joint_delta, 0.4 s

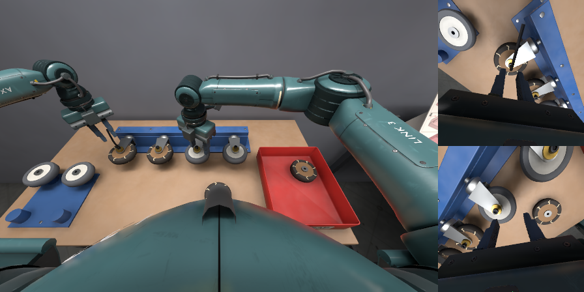R joints 88 3 -94 83 88 -85 -67, 432 68 154, 1 0 -100, -55 -84 0, 50. L joints 99 66 -105 90 -82 84 -115, 466 391 177, -4 -6 -100, 67 -74 2, 22. Torso joints 444. Base. Head 0 50. Camera 106 0 548, 64 0 -77, 0 -100 0

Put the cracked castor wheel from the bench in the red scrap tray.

R494591468728471523733558 L499500500499500499500500 B500500500 E501500
